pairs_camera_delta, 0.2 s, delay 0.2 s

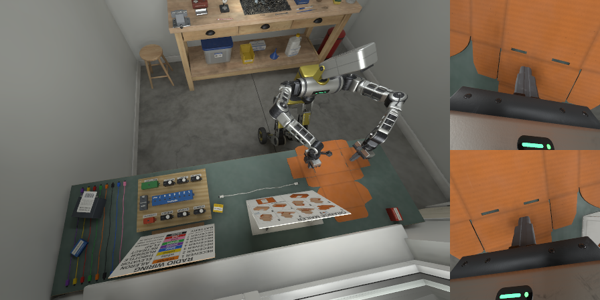R 548 105 1101, 23 58 78, 17 77 -62, 0. L 836 61 1121, -14 64 76, -16 -77 62, 0. Base. Camera 1941, 0 -40 -92

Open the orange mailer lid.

R: position x=+0 y=+3 z=+7 | L: position x=+0 y=+3 z=+8 grip=+1 | base forward=+0 left=+0 turn_left=+0.0
